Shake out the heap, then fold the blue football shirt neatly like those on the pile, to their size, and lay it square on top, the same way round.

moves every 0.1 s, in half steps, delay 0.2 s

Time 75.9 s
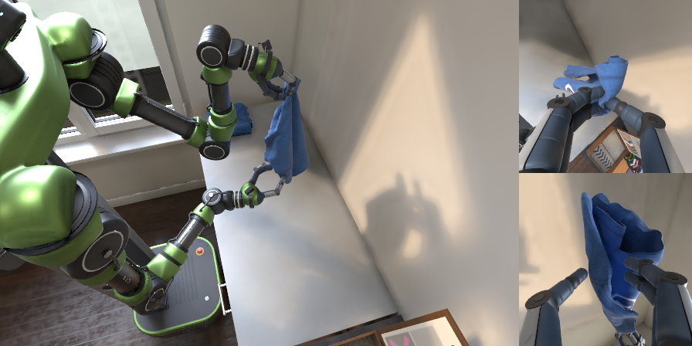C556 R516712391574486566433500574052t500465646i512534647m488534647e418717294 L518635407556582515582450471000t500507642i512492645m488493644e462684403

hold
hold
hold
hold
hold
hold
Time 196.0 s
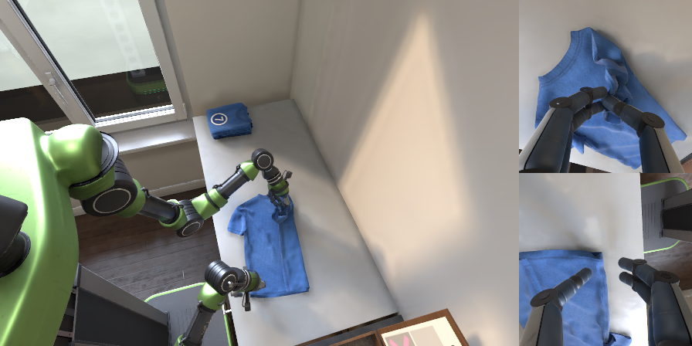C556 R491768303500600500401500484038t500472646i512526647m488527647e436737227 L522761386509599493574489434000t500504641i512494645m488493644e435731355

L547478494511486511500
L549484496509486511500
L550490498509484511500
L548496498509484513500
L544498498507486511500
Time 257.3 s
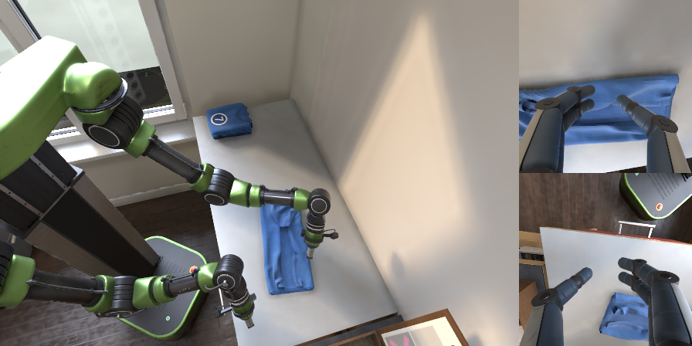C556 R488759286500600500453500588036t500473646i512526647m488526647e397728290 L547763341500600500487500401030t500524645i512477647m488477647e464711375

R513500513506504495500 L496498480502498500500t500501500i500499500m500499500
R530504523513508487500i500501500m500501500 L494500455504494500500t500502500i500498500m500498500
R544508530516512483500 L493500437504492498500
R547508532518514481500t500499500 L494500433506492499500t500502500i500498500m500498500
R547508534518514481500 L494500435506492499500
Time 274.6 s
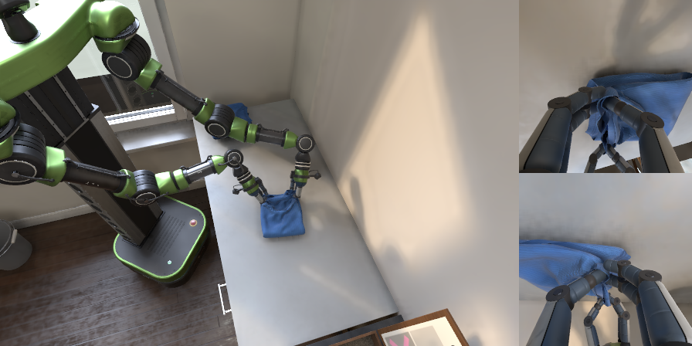C556 R505770398549587502479509597000t500493642i512506644m488505645e395721379 L538770402488598481503481402000t500505642i512492645m488491645e460704446

R498498500 L498498502
R498500502t500501500i500501500m500500499 L498498504t500492496i500508497m500508497
R498500504t500494502i500507502m500506501 L498498504t500503501i500499500m500499500
R497500506t500491503i500509502m500509502 L496498504t500511503i500493501m500494501
Rt500485503i500514502m500514502 L496498504t500517503i500486501m500488501
R498498504t500493501i500506501m500507501 L495498506t500512503i500491502m500493502
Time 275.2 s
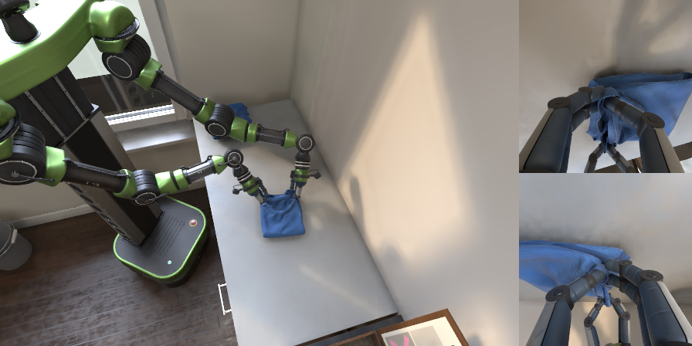C556 R505770399549587502479509597001t500491643i512509645m488508645e395720379 L538770403488597481502481402000t500507643i512491645m488490645e460704446

R496498504t500489500i500511500m500511500 L495500506t500512501i500489501m500489501
R496500504t500493500m500508500 Lt500507500
Ri500506500 Lt500504500
R498498500 L496496500m500498500
R498486496 L496486496
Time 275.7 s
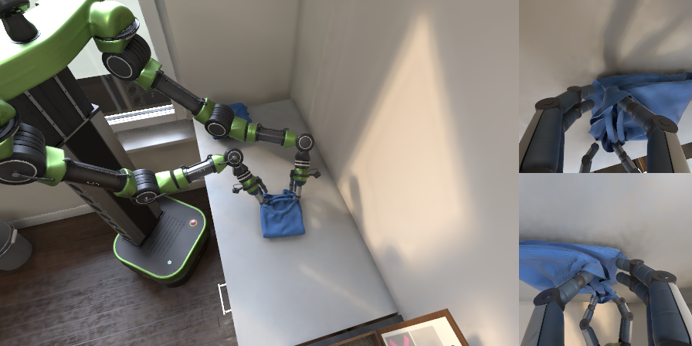C556 R505770400549587502479509597031t500476645i512523646m488523647e395720380 L538770404488597481502481402032t500526645i512476647m488476647e460704446

R499476492 L497476494
R499470490 L497470490
R499468490 L497466490
R499466488 L499464486
R499464484 L499464484
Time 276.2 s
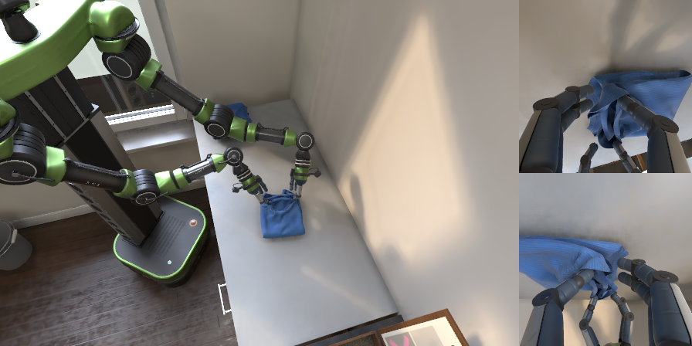C556 R506766399549587502479509597033t500474645i512524646m488525647e395720379 L538766403488598481503481402034t500526646i512475647m488475647e459705446

R500462482 L500462482
R500464482 L497464484
R497474488 L497472488
hold
hold
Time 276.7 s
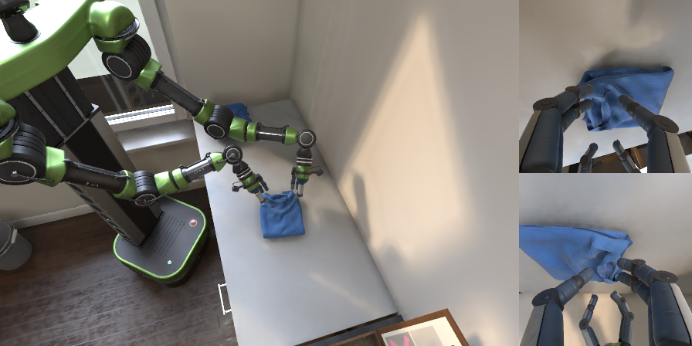C556 R506759396549587502479509597033t500474645i512524646m488525647e395721378 L539759400488598481503481402034t500526646i512475647m488475647e459704445

hold
hold
hold
R506502474504496504500 L488500495510500497500t500504500i500496500m500496500
R514504449509492509500 L479502490522502496500
R518506429513488513500 L471506485529502494500t500508500i500493500m500492500
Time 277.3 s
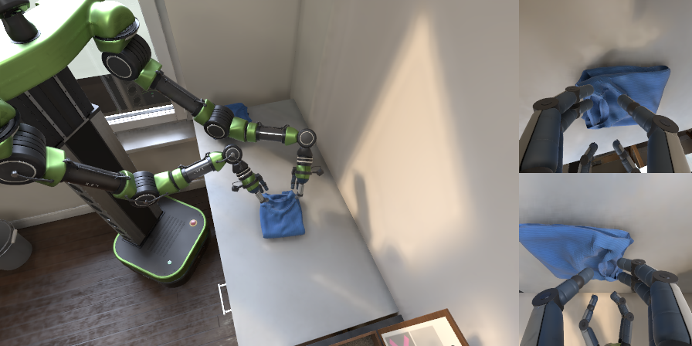C556 R506759395548588503478509597033t500474645i512524646m488525647e395721377 L538759399489598482503482402035t500527646i512474647m488474647e459704444

R519506425515488513500 L469506485531502493500t500503500i500497500m500497500
R519508425513488513500 L469506485531502493500t500508500i500492500m500492500
R520508427513488513500 L469506487533502493500t500503500i500496500m500497500
R518510431513488515500 L471506489533502493500t500509500i500491500m500491500
R518512437513488513500 L471508489531502493500
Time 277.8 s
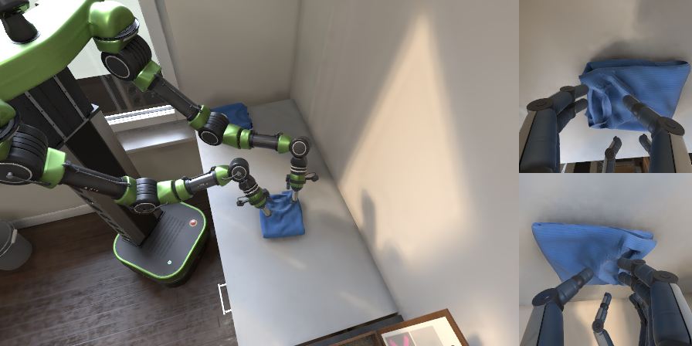C556 R510761380538591515470497595033t500474645i512524646m488525647e400720369 L533760397493600505501505400052t500536646i512466647m488466647e454709438

R512520451509492509500 L471514491520502496500
R507526464 L472518496
R502532476 L472522500
R499538484 L474524502
R499540488 L474524500
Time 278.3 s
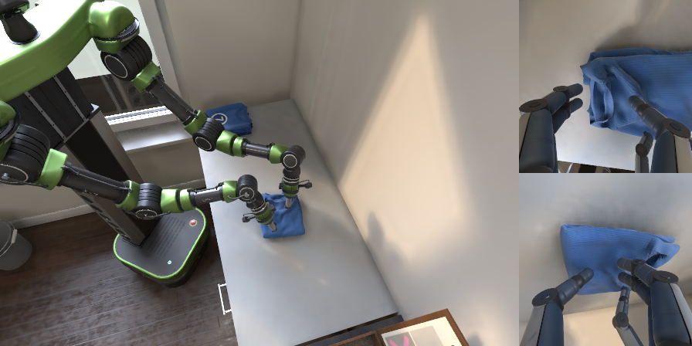C556 R513765370531592523465489593033t500474645i512524646m488525647e404718364 L528763396496598519500519402065t500542646i512460647m488460647e450711435

R499540490 L476524500
R499526494 L482516498
hold
hold
hold
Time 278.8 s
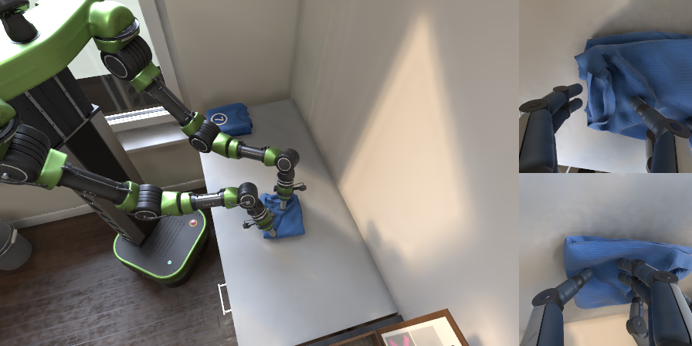C556 R514773368531592523465489593033t500474645i512524646m488525647e404718363 L523768396496598519500519402065t500542646i512460647m488460647e445715436

Rt500499500
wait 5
R496502502 L497502508
R496506502500500502500 L497504514
R496508500 L494506520
L494504520
Rt500500501 L496504522
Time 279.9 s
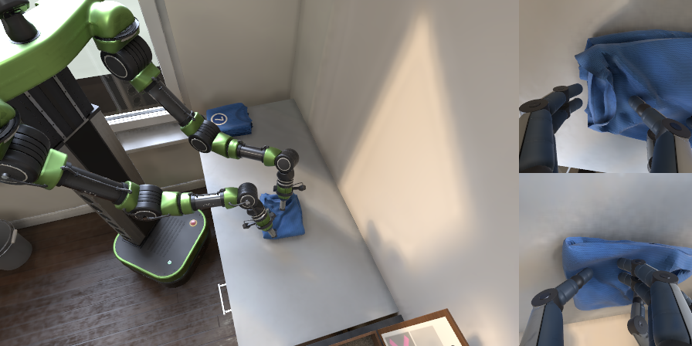C556 R513774368531592523465489593034t500474645i512524646m488525647e404718363 L523769397496598519500519402065t500542646i512460647m488460647e444716437

L496502522
Ri500501501 L496502524
Rt500499500 L494500524
L496500524
Ri500501500 L496500524
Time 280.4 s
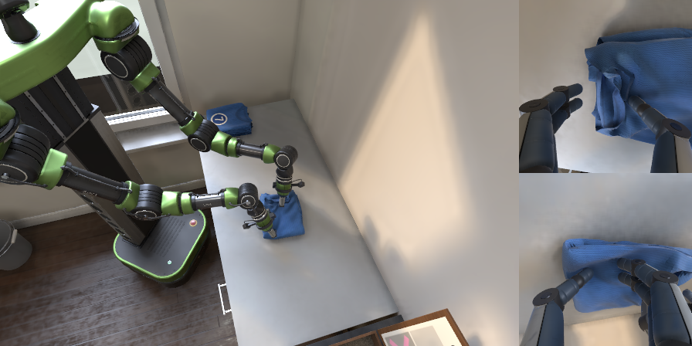C556 R513774368531592523465489593033t500474646i512525646m488525647e404718363 L523770401496598518500518402065t500542646i512460647m488460647e443717439

L496500526
L494502526
L494500524
L494500522
L496502520
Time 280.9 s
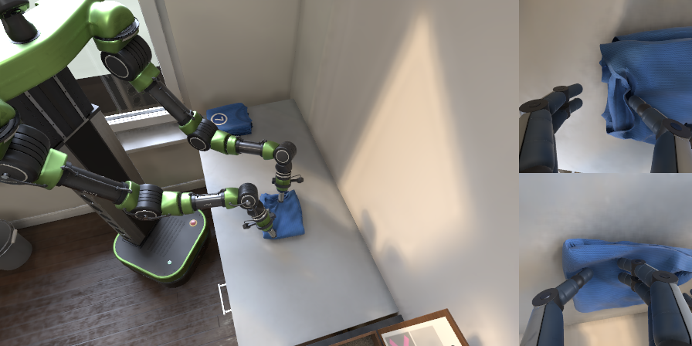C556 R513774368531592523465489593034t500474646i512525647m488525647e404718363 L522771407496598518500518402066t500542646i512460647m488460647e441720442

L497506516
L497508512
L497508510
Rt500499500
L496502504
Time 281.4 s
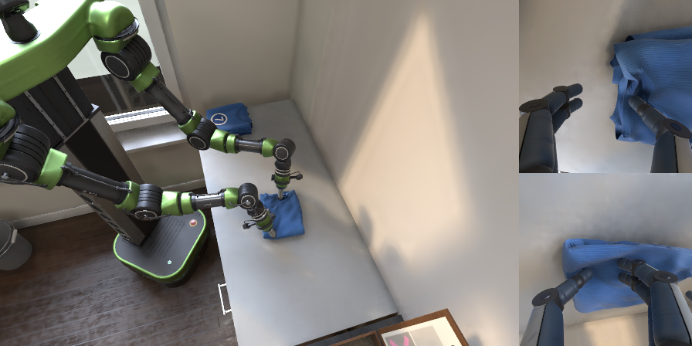C556 R513774368531592523465489593034t500474646i512525647m488525647e404718363 L522772411496598518500518402066t500542646i512460647m488460647e441720443

Ri500502500
hold
hold
L503490506
R498498500t500497500i500502500m500502500 L507484513
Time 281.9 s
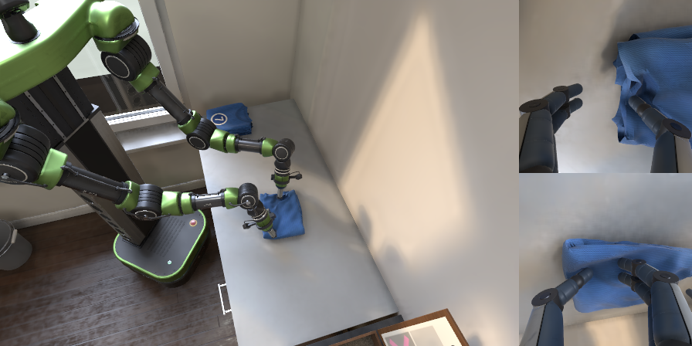C556 R513774368531592523465489593034t500474645i512526646m488525647e404718363 L521773412496598518500518402066t500542646i512460647m488460647e440721444

R498486500i500503500 L509474513
R498470500t500495500i500504500m500503500 L509468511
R498460500i500504500 L510464501
R496456502t500498500i500501500 L509464491t500497500i500502500m500502500
R489466511t500501500 L510470475500502498500t500496499i500503499m500503499
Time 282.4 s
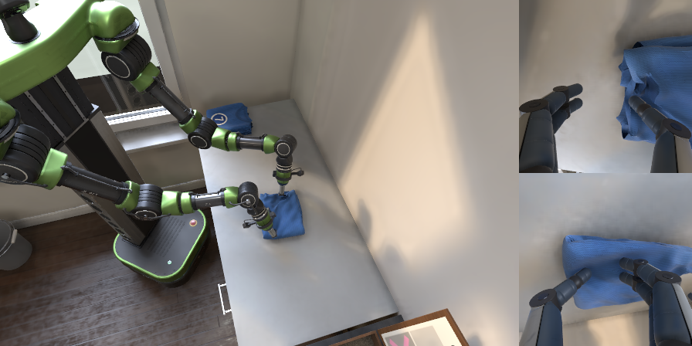C556 R513771368530593523465489593041t500470645i512529646m488528647e404718363 L523768414496598518500518402066t500542646i512460647m488460647e442719444

R480476520502500500500i500499500 L511478461498504498500t500497500i500503500m500503500
R476486526504500502500i500499500 L515486447496504498500t500496500i500503500m500503500
R473488528 L518490437494504497500t500490498i500508499m500508499
R473490530504500504500 L518494433494504497500t500499500i500501500m500501500
R471490532 L520494433492504497500t500492499i500507499m500507499
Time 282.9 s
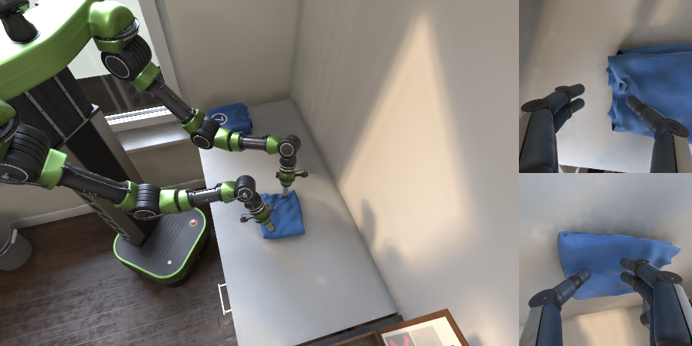C556 R511766372530592524465487593041t500471645i512529646m488528647e402719364 L526764407498598517498517402057t500538645i512463647m488463647e445717441

R473488532 L518494431t500498501i500503501m500503501
R471490530502500502500 L518494431492502495500t500496500i500503500m500504500
R473488530504500502500 L518494431494504495500t500489498i500509499m500509499
R473490528504500504500 L516494437494504495500t500498500i500502500m500502500
R482492521 L512494455t500492498i500507499m500507499
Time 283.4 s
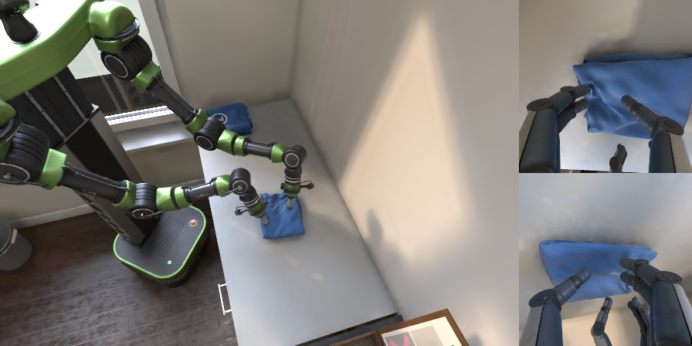C556 R505764378528593525466485593041t500471645i512528646m488528647e399721366 L531763392499599513496513401043t500530645i512469646m488470646e451710435

Lt500504502i500498501m500498501
L501498494498500500500t500504501
L498498500
Li500499500m500499500
hold
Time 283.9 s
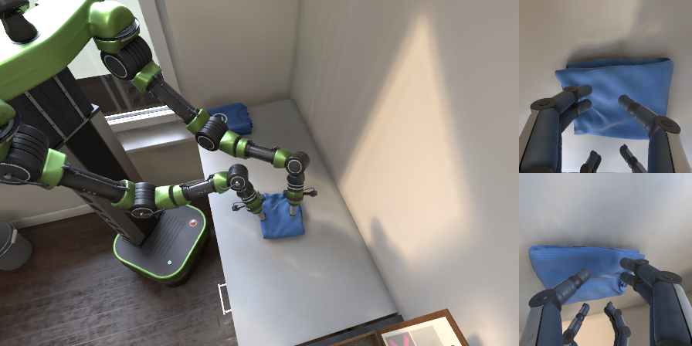C556 R502763382527593526466484593041t500471645i512528646m488528647e397722367 L533763385501599511495511401039t500528645i512472647m488472647e454706431

hold
B501499500
B506493500
B514481500
R499500494 B523469500
B528462500
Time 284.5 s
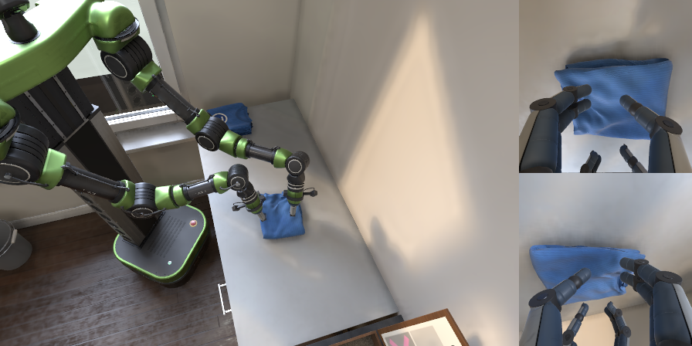C556 R503762380527593526466484593041t500471645i512528646m488528647e399722362 L534762383501600510495510401040t500529645i512472647m488472647e455706426

B529462500
B525468500
B517479500
B506491500
hold
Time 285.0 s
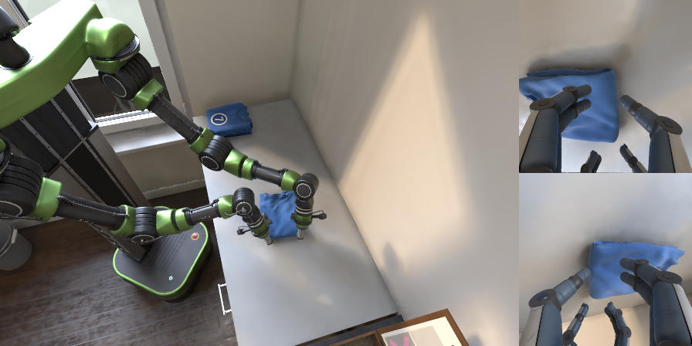C556 R509763355527593527466483592041t500471645i512528646m488528647e404722341 L540763358501599511495511401040t500529645i512472647m488472647e460706405

hold
hold
hold
hold
hold
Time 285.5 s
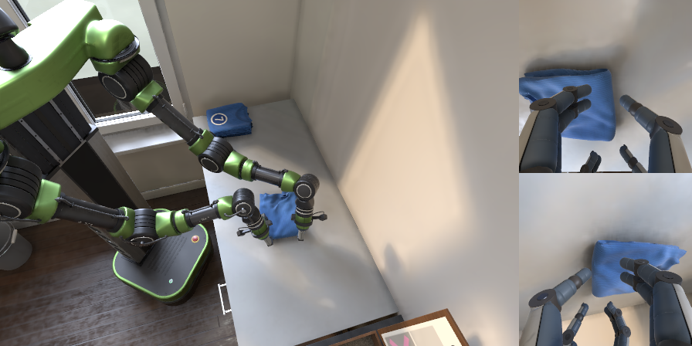C556 R509763356527593526466484593040t500471645i512528646m488528647e404722341 L540762360501599510495510401040t500529645i512472647m488472647e460706405

hold
hold
hold
hold
hold
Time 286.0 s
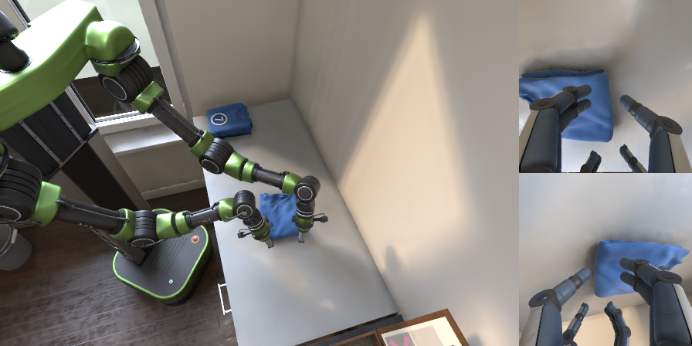C556 R509763355527593526466484593040t500471645i512528646m488528647e404722341 L540762359501599510495510401040t500529645i512472647m488472647e460706405

R498502498m500499500 L498502500i500501500m500501500
R500514500502500500500t500502500i500498500m500498500 L498516502502500500500t500498500i500502500m500502500
R502530502t500506499i500496499m500495499 L500534504504500500500t500494499i500504499m500505499
R504542502504498500500t500502500i500499500m500498500 L501546506t500498500i500502500m500502500
R506544501t500506499i500495500m500495499 L501548506504500498500t500494499i500505499m500505499
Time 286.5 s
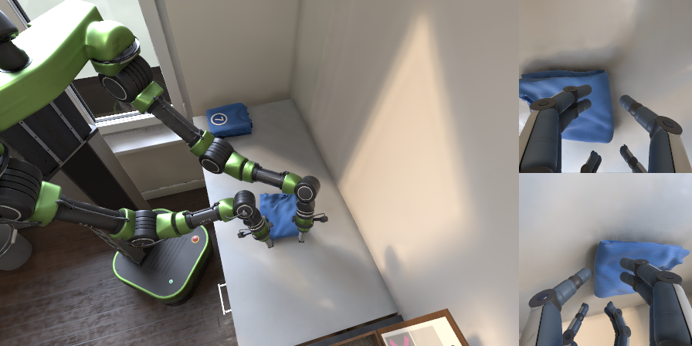C556 R509764355526593527466483592039t500472645i512528646m488527647e404722341 L540764359501599511495511401038t500528645i512473647m488473647e461705405

R504536500t500498501i500500501m500501501 L500540504t500502501i500499501m500499501
R500526500m500501500 L498528502
R498518500 L496518500t500503501
R496514500t500499500i500501500m500501500 L496514500500500500500t500501500i500499500m500498500
R498510500m500501500
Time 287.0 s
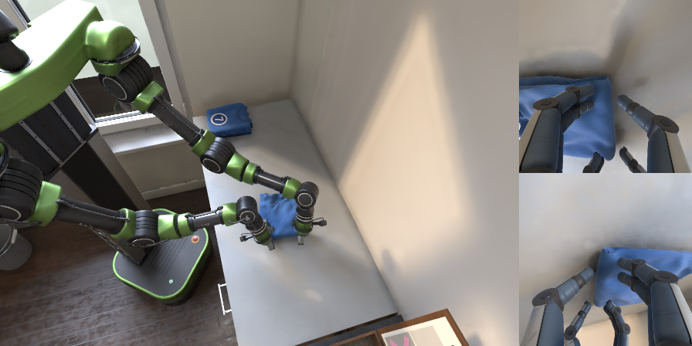C556 R510773356526592528465482592035t500473646i512525647m488525647e404721340 L541773360501599513495513401034t500527646i512475647m488475647e462704404

hold
hold
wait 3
R498500500 L496500502
L498502502
R498502500 L498504502
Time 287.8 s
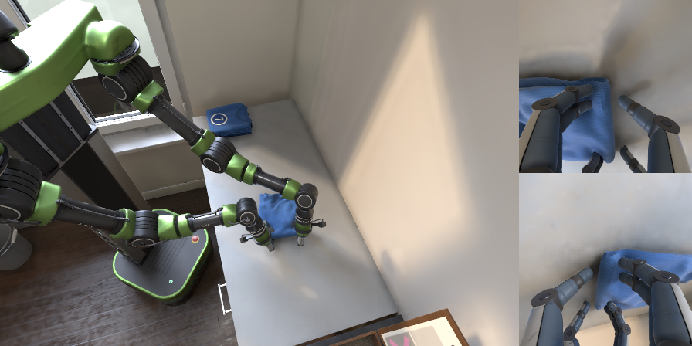C556 R510774356526592528465482592036t500473646i512526647m488526647e404721340 L541775360501599513495513401036t500527645i512474647m488474647e462703404

R500504502 Lm500499500
hold
R500504502
L496502502i500499500
hold
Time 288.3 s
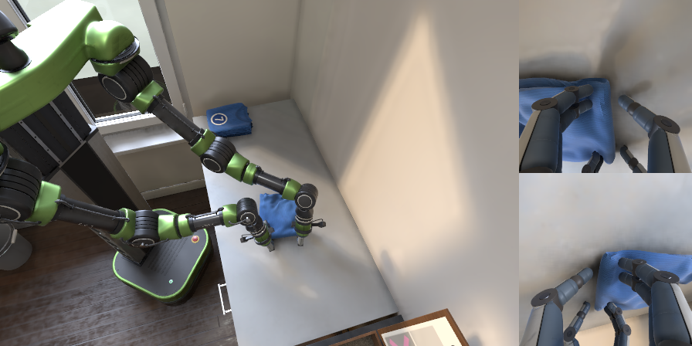C556 R511775356526592528465482592036t500473645i512526647m488526647e405721340 L541775360501599513495513401035t500527645i512474647m488474646e462703404

hold
L498502500
Rt500499500
hold
Lm500498501
hold
R498502500502500500500 L498502502500500500500
L498504502504498500500
R498504502t500501500i500499500m500499500 Lt500498500i500501500m500501500
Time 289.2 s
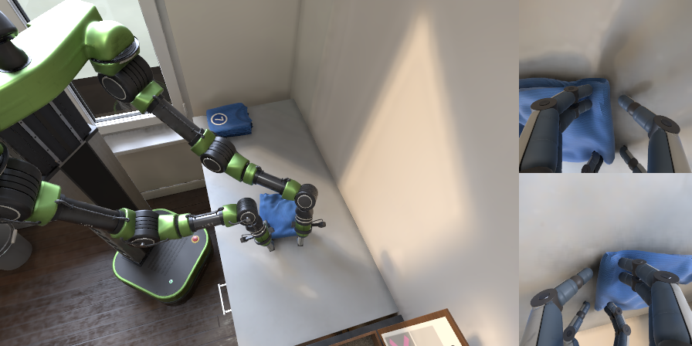C556 R511775356526592528465482592036t500473645i512526647m488526647e405721341 L541776360501599514495514401036t500527645i512474646m488474647e463703404

R498504504504498502500t500506499i500495499m500495499 L496504504504500500500t500494498i500504499m500505499
R498502504506498503500t500512497i500491498m500491498 L495504506504500500500t500488497i500509498m500509498
R497502506506498503500t500518494i500485496m500486496 L497504506506500501500t500482494i500514497m500514496
R498500504506498501500t500515495m500488497 L497502506506500499500i500512497m500513497
R496500504506498501500t500513495i500486496m500488496 L496502504506500499500t500506503i500499502m500499502
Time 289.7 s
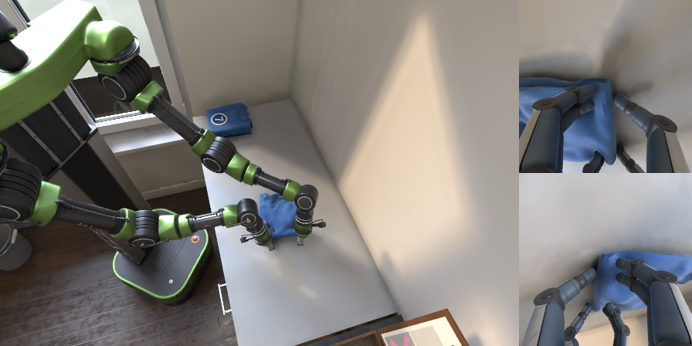C556 R510776357525592531465479591017t500484642i512519645m488518645e405721340 L541776361500599517496517402018t500516642i512481645m488481645e463702403

R496500504508498503500t500509497i500489497m500491497 L496502504506500499500t500507504i500497502m500496502
R496502504508498503500t500505499i500493499m500493499 L496502504506500501500t500499501i500502500m500501500
R498502504508498503500t500506499i500493499m500493499 L497502506506500501500t500486495i500509497m500508497
R497502506506496501500t500506499 L497502508t500481492i500513496m500513496
R497502506506498501500t500510497i500490497m500491497 L497502508504500498500t500485493i500512496m500512496
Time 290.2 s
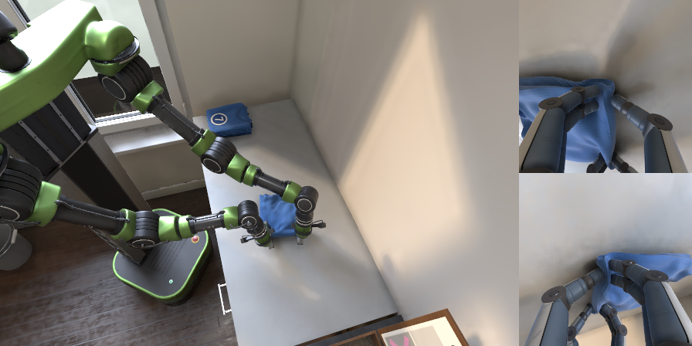C556 R510776358523590536464474589003t500491641i512511644m488511644e405721340 L541776362501598521496521402013t500515643i512484645m488485645e463701402

R495502508i500491497 L495502508i500512497m500511497
Rt500512495i500488496m500488496 L495502506t500488495i500511496m500511496
R495502506t500512494 Li500511496
Rt500513494i500487495m500487495 L497504506i500511496m500512496
R496504504t500514493m500486494 Lt500487494i500512496
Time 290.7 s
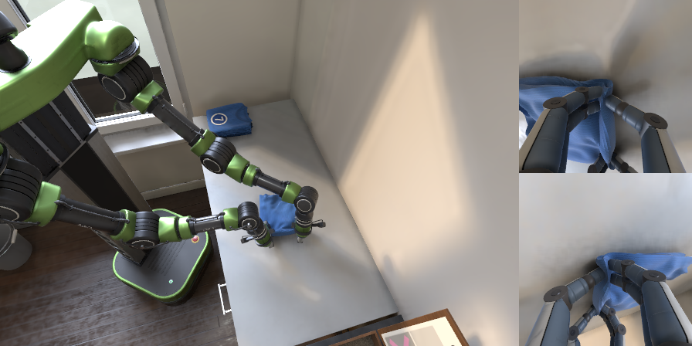C556 R510776359522589539463471588002t500492642i512510645m488511645e405721339 L541776363501597523496523403002t500508641i512488644m488488644e463702402

hold
R498504504
L496504502i500512495m500512495
Lt500486493
hold
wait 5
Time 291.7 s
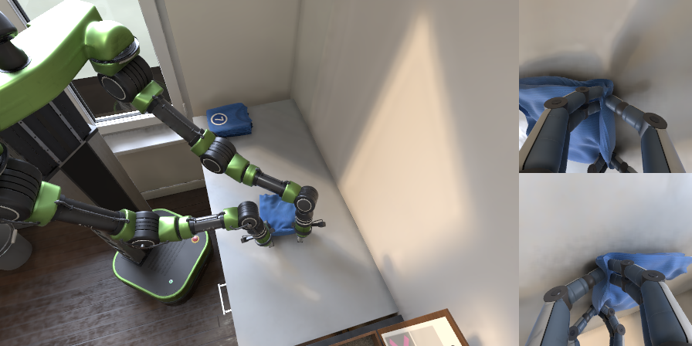C556 R510776359522589539463471588001t500492642i512510645m488510645e405721339 L541776363501597523496523403002t500508642i512489645m488489645e463702402

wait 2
R496492504496500500500 L495490506498502502500
R495478508496500498500 L495476508
R495466510494502495500 L497466510496500502500
R497460510495502494500i500487494 L497458508496500502500
R495456508495502494500 L497456508496500502500
R495458508495502494500 L495456508496500502500
R495458508495502494500 L495458508496500502500
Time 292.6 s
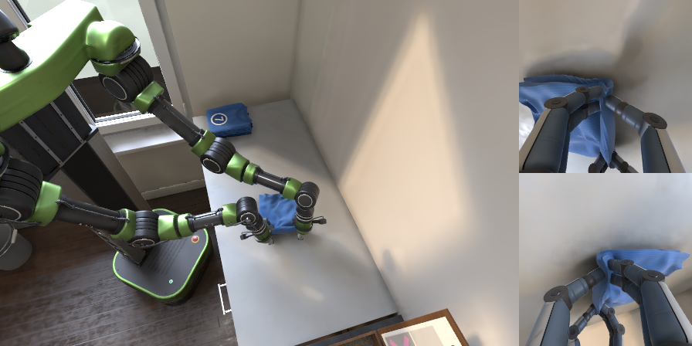C556 R510771361524590536463474589001t500492642i512510645m488510645e404722340 L541771364500598521495521402002t500508642i512489645m488489645e462704404

R497460508495502494500 L497458508496500502500
R497460506495502494500 L497458508496500502500
R495462506495502494500 L497458506
R496472504 L498470504498500502500
hold
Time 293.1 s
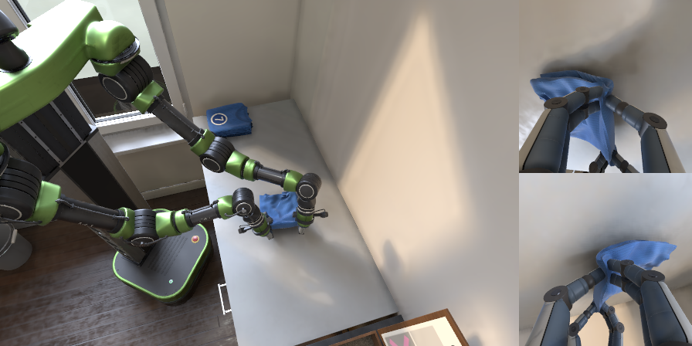C556 R510762362529590532463480591001t500492642i512510645m488510645e403722342 L541763366499598518495518402002t500508642i512489645m488489645e461705406

hold
hold
R498498500
hold
hold
